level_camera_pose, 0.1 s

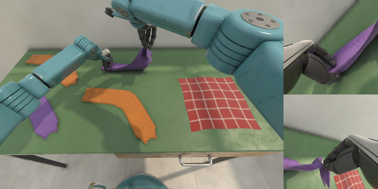R 22 310 480, 2 100 2, 63 -3 78, 0, tips 14 39 124, 21 48 125, 5 49 125. L -184 472 528, 0 100 4, -8 4 -100, 23, tips 15 -26 125, 21 -63 126, 4 -65 125. Base. Head 0 54. Camera 1288, 0 81 58, 100 0 0
R506578370502600502563497578000t500500500i500500500m500500500 L454618382500600504492504400023t500500500i500500500m500500500 B500500500 E500500

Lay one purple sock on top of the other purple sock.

Rt503528487i498483492m500491495 L454619382500600504492504400011t500492499i500507499m500505500
